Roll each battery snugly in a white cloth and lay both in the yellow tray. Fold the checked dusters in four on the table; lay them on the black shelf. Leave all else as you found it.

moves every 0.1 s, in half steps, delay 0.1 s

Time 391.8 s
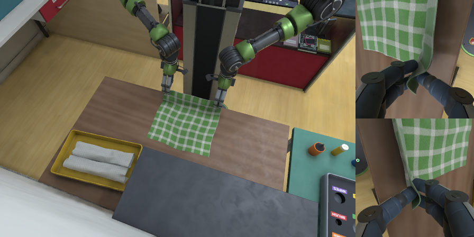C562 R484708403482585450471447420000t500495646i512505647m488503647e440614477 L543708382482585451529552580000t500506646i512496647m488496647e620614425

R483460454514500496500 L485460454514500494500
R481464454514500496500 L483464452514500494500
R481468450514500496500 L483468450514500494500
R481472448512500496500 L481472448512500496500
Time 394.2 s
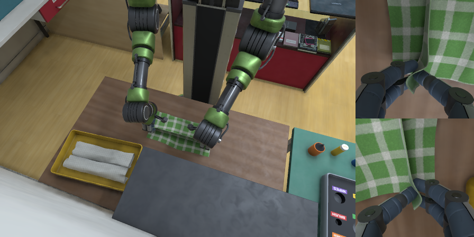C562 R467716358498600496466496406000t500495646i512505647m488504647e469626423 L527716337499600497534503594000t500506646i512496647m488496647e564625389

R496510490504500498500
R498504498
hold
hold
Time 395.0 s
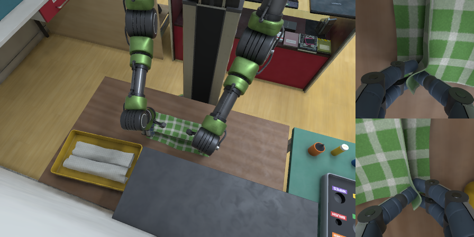C562 R466718355500600500466500406000t500495646i512505647m488504647e468624416 L526719335500600500534500594000t500506646i512496647m488496647e561623383

R502514506 L500514504t500478488m500518491
R500510504t500515491i500487493m500488493 L500508502t500484491i500514493m500512493
R500506502498500502500t500505497i500495497m500496497 L500504498496500500500t500494497i500504497m500503497
R498504498494500502500t500491500i500508499m500509499 L500502496494500502500t500508500i500492499m500491499
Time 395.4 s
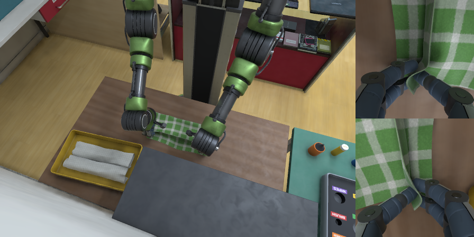C562 R466720356500600500466500406000t500495645i512505647m488504647e468624415 L526721335500600500534500594000t500506645i512496647m488496647e560623382

R498502494490500504500t500496501i500503500m500504500 L498502494490500502500t500503500i500496499m500496499
R496500488486500504500t500488501i500511500m500512500 L496500488486500504500t500511501i500489500m500489500
R494498482482500506500t500493500i500505500m500506500 L494498482482500506500t500505500i500495500m500495500
R492496474480500506500t500489500i500507500m500507500 L492496474480500508500t500506500i500494500m500494500
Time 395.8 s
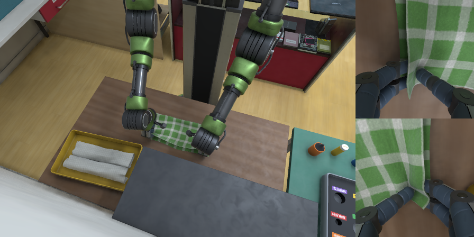C562 R466721354498600495466495406004t500489646i512510647m488509647e468624417 L525721333499600495534505594004t500511645i512490646m488490646e561623384

R491494470480500508500t500494500i500503500m500503500 L492494472480500508500t500503500i500497500m500497500
R492490474484500506500t500498500i500503500m500503500 L492490474484500506500t500503500i500497500m500497500
R496484480488500504500t500499500i500503500m500504500 L494484480488500504500t500504500i500496500m500496500
R500472490i500503500m500503500 L496474490
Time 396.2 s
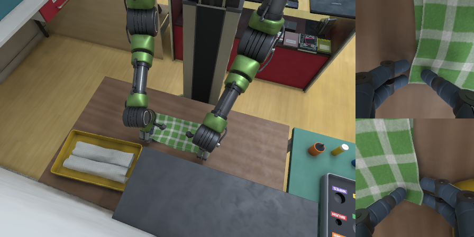C562 R464720350494599485467484407019t500480646i512516647m488516646e469625419 L524720329494599485534516593016t500517645i512484647m488484646e563624386

R504464496t500498500i500504500m500504500 L496464498t500504500i500496500m500496500
R506464500t500498500 L496464504i500497500
R508470502t500497500i500504500m500504500 L494470506t500504500i500496500m500496500
R508480504t500496500i500504500m500504500 L496480510i500496500m500496500
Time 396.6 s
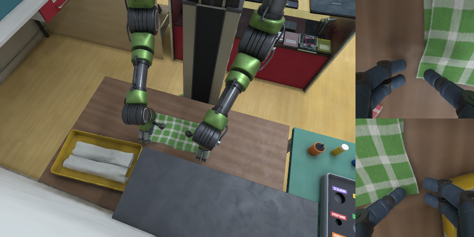C562 R464716348494598482467481408024t500479646i512520647m488520646e469626422 L523716327493598482533519592024t500521645i512480646m488480646e564625389

R508488508502500500500i500504500 L498488514502500500500t500504500i500496500m500496500
R510494514t500496500i500504500m500504500 L502492520504500498500t500504500i500496500m500496500
R512496518504500498500t500497500i500504500m500504500 L502494526t500504500i500496500m500496500
R514496524504500498500t500495500i500505500m500505500 L505496532504500498500t500505500i500495500m500495500
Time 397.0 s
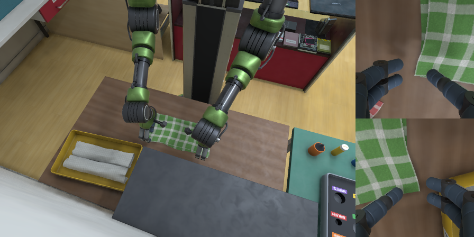C562 R465713349494598483467482407032t500475646i512524647m488524647e469626424 L523713329494598483533518592032t500525646i512476647m488476646e565625390

R516496528504500498500 L507496538504500498500
R517496532504500498500t500495500i500505500m500505500 L507496540506500498500t500505500i500495500m500495500
R519496530506500498500 L507498540i500496500
R519496530506500498500t500495500i500505500m500505500 L507498538506500498500t500505500i500495500m500495500
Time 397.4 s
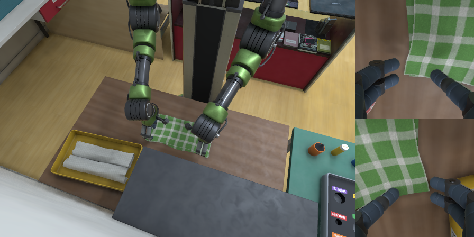C562 R468713353495599485467484407042t500470646i512529647m488529647e470626427 L523713335495599485534515593042t500530646i512471647m488471646e567626394

R517498530506500498500 L507498536506500498500i500496500
R514498528506500498500t500494500i500506500m500506500 L505498532506500498500t500505500i500495500m500494500
R514498524t500497500i500503500m500504500 L504498528m500496500
R512500520504500498500t500494500i500506500m500506500 L502500524504500500500t500505500i500494500m500494500
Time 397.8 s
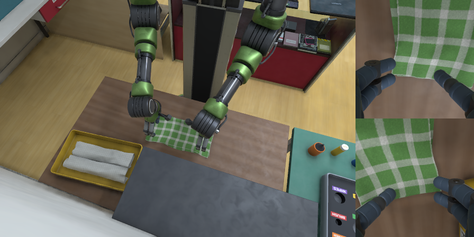C562 R471712358496599488466488407052t500465646i512534647m488534647e470627429 L524712340496599488534512593052t500535646i512466647m488466646e568626397

R512500516504500498500t500497500i500504500m500504500 L500498518504500500500i500496500m500496500
R510500514t500494500i500506500m500506500 L498498512504500500500t500506500i500494500m500494500
R510500512504500500500t500497500i500504500m500504500 L498500508504500498500t500504500i500496500m500496500
R508500512504500500500t500494500i500506500m500506500 L498502508504500498500t500506500i500494500m500495500
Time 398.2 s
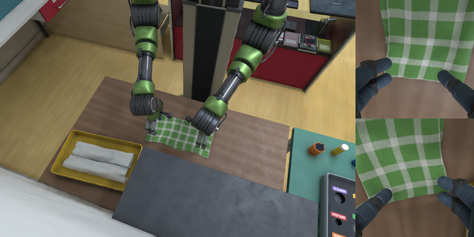C562 R473712360497599490466490406062t500460646i512539647m488539647e470627431 L525712344497600491534510594062t500540646i512461647m488461646e569627398

R508500510t500496500i500504500m500504500 Lt500504500i500496500
R506502510504500498500t500494500i500506500m500506500 L500502508t500505500i500494500m500494500
R506502510m500504500 L500502508504500500500i500496500m500496500
R506502508t500494500i500506500m500505500 L500502508t500505500i500495500m500494500
